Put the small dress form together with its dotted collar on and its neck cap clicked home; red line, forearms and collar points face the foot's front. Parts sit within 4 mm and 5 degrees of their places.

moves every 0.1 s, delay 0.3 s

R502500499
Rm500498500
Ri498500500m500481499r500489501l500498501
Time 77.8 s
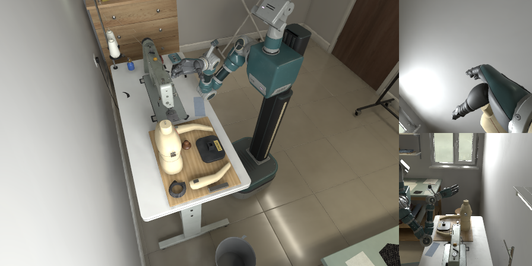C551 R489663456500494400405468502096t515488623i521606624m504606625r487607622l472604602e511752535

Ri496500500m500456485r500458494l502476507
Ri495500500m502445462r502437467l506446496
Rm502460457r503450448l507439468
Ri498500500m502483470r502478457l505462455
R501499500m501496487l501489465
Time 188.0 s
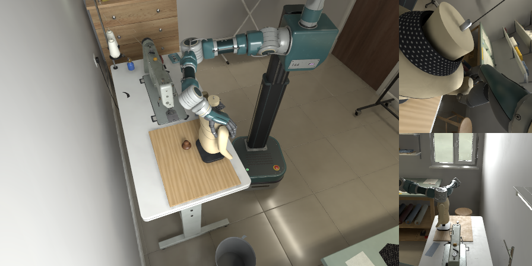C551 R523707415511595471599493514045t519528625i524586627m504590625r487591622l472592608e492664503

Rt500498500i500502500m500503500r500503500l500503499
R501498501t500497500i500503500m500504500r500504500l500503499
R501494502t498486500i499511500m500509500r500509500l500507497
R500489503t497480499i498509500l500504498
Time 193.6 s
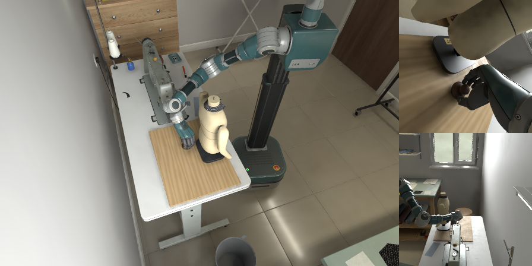C551 R483769450490599488576500435029t515524625i521568626m504569625r487569622l472573609e516708533

R501500500t501509496i499494497
R501498500t501514496i499487497m500495498r500494500l500495500
R501495500t501515497
R501489500t501516496
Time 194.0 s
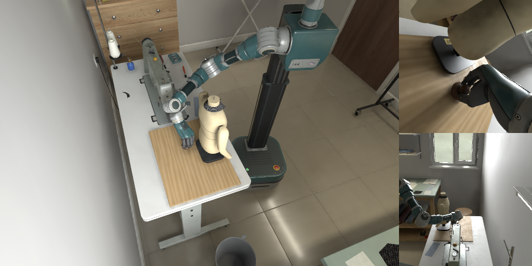C551 R484769450490599488576500435020t515529625i521565626m504564625r487560622l472561609e516708533

R502484500t502519495i500488497
R502483500t503520494
R501484499t503521494i500487496
R501489500t503522493i499486495m500495498
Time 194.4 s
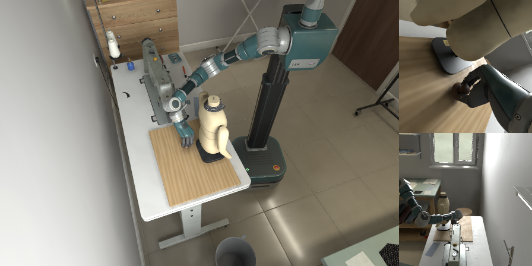C551 R483766450490599488576500435019t514529625i521563626m504562625r487555622l472557609e516707534

R501493500
R501497500t503524492i498485495m501494498
hold
Rt504526491i499483494
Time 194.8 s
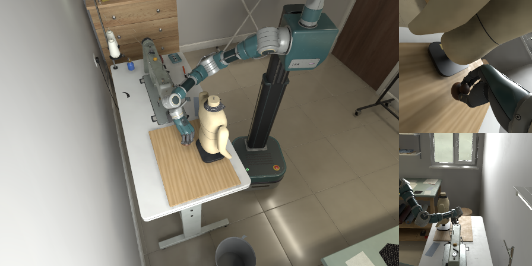C551 R484761450490599488576500435018t514529625i522563627m503562625r487555622l472556609e515705535

hold
R501499500t504528490i499482494m500494498
R501496500t505529489i499481494m500493498
R500492500
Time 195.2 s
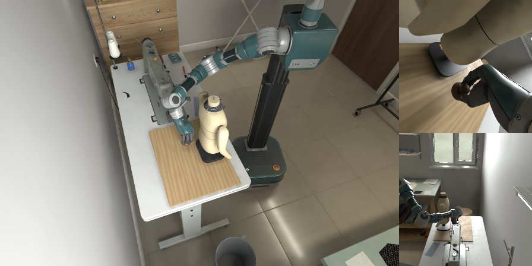C551 R484761450490599488576500435018t514530625i521564626m504562625r487555622l472556609e515705535

R498482501t505530488i499479493m501493497
R496472501500501500500t505531487i498479492m501492496e492488503
R494460501
R494452501500501500500t505529489i497480493m500493497
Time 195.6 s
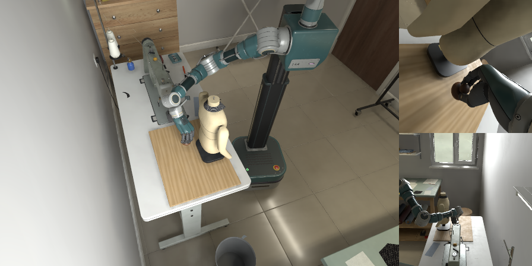C551 R483758450490599488576500435017t514530625i522564627m504562626r487555622l472556609e514705535

R494447501500502499500t505528489m500494497
R494445502t505527490i499481494
R495444501501502500500t504526490m501495498
R496444500501502500500
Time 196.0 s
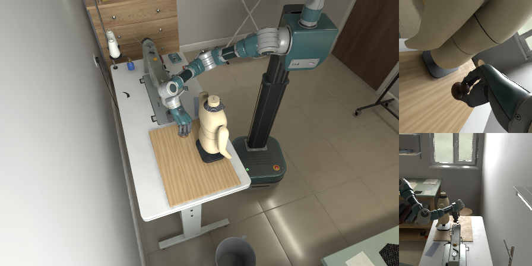C551 R480741451490599487575499434017t515530625i521564627m504561625r487555622l472556609e511699537

R499444500500502499500t503525491e487481493
R501444500500503499500i498482494e488481494
R503444500501503499500t503524491
R506444499501503499500
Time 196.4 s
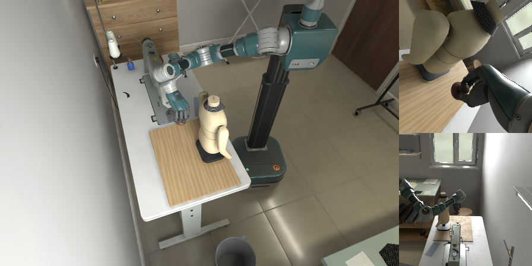C551 R478717451490599488573499431017t515530625i523564627m504561626r487555622l472556609e506693536

R510445498500504498500
R515447497500505498500
R523449496501506498500t505525491e491484489
R530454495501507498500e492485490
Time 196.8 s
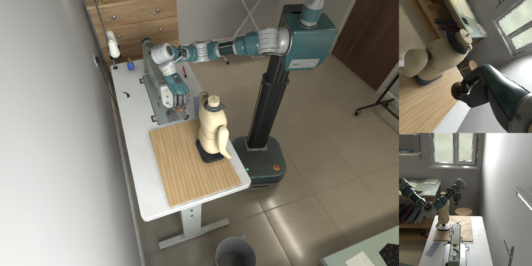C551 R479694451491599489569498428017t515530625i523564627m504561626r487555622l472556609e502685532

R539463495500507498500e495490493
R546473493500508497500
R549487493500509497500
R548499493500508497500i497481493
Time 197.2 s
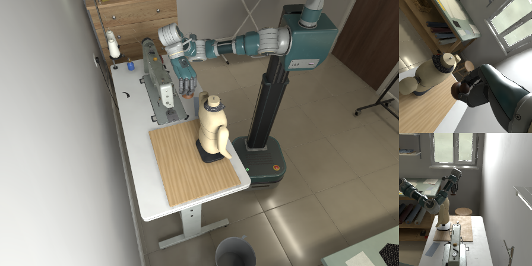C551 R489673449493599490562497422017t515530625i523564627m504561626r487555622l472556609e498679527

R539506494500507497500
R529509496500505497500
R517507498500503498500t503527490
R509504499t501521493i500484495m500498499
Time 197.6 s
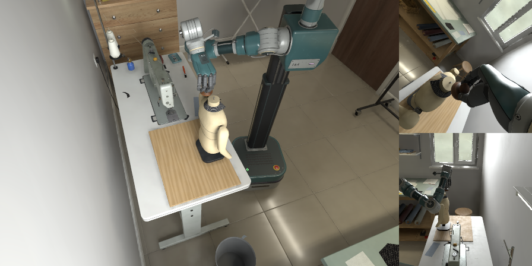C551 R509669446495599491553495415017t516530625i521564627m504561625r487555622l472556609e497679526

R504501500499501500500
hold
Rm500496499
R501500500
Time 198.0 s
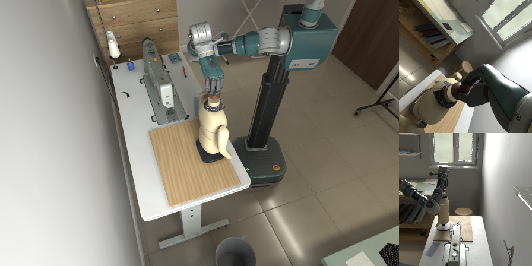C551 R515672445497600491549494413017t516530625i521564627m504561625r487555622l472556609e498680527

Rt503523492i499483494
R501503500m501496498
R500506501e502500507
R500506501t502523492e503503507
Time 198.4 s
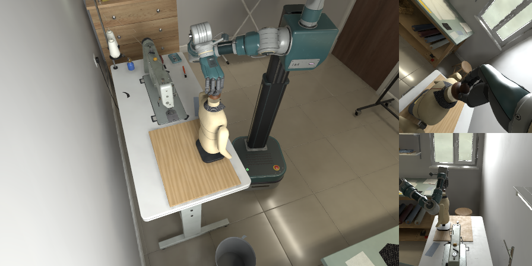C551 R515672445497600491549493413018t515530625i521564627m504561626r487555622l472556609e498681527

R501505501e502502504
R502505500
R502506500t503524491i499482494m500495498
R501505500
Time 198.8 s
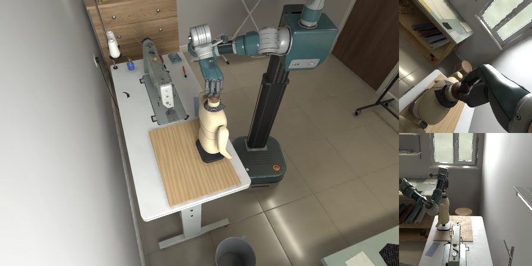C551 R515674445497599491549493413018t515530625i521564627m504561626r487555622l472556609e499681529

R501506501
R501507501
R502507500
R501510500t504528490i498480493m501494498
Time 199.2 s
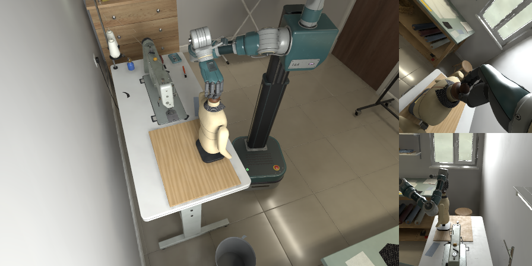C551 R515677445497600491549493413018t515530625i522564627m504561626r487555622l472556609e500682530

R500512499t505531487i498478491m501493497
R500513500t504532487i498479492m501492496
R500515500
Rt504533486i498478492m500491496
